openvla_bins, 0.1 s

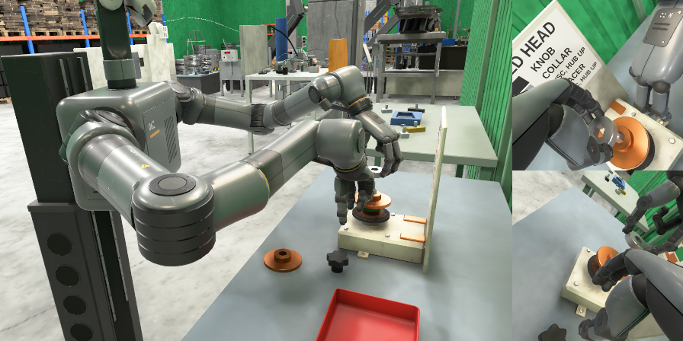R 207 90 822, 5 94 35, 55 -32 77, 56, tips 17 11 123, 27 83 125, 6 83 125, -13 41 66. L 286 -6 891, 2 94 33, -71 -22 67, 38, tips 15 -19 123, 26 -73 124, 6 -74 124, -13 -40 59. Base. Camera 501, -4 -94 -34

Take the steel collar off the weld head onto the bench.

132 119 130 128 133 130 148 128 128 128 128 128 128 128 128 128 128 128 128 132 130 143 128 128 128 63 128 128 128 128 128 128 128 128 128 128 128 128 128 128 128
